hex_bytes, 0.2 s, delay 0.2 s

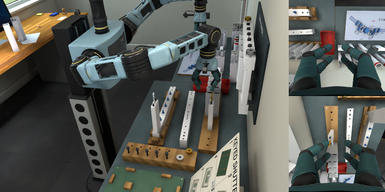R 197 587 918, -2 100 0, -96 -2 29, 36, tips 19 -26 131, 19 26 131, -19 25 131, -19 -25 131. L 252 544 1366, 0 100 0, 29 0 96, 22, tips 19 19 131, 19 -19 131, -19 -19 131, -19 19 131. Base. Camera 834, -6 56 83, 99 10 0

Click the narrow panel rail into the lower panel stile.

8057FD9CA800800800AE0800800800800800800800800800800800800800800800800800800CCD800800800800800800800800800800800800800800800
